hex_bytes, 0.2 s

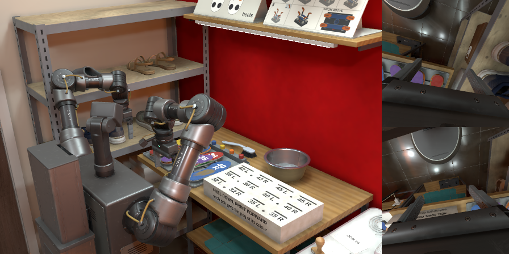R -122 778 1443, 0 100 0, -62 0 78, 110. L -346 799 1865, 0 100 0, -62 0 78, 110. Base. Camera 1722, -1 39 92, 100 4 0

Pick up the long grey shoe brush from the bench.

800800800800800800000800800800800800800000ACF800804
